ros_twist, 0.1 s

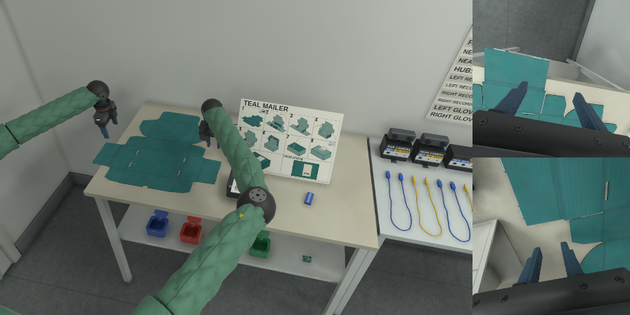R 1045 -216 867, 14 0 -99, -2 100 0, 34. L 1011 243 888, 11 0 -99, 99 1 11, 80. Base. Camera -78 -495 1891, 72 11 -69, 20 -98 5

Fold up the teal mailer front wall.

right_twist: {linear: {x: 0.000, y: 0.000, z: 0.000}, angular: {x: 0.00, y: 0.00, z: 0.00}}
right_gripper: {position: 0.034}
left_twist: {linear: {x: 0.216, y: -0.030, z: -0.053}, angular: {x: 0.01, y: -0.06, z: 0.00}}
left_gripper: {position: 0.080}
cmd_vel: {linear: {x: 0.000, y: 0.000}, angular: {z: 0.00}}
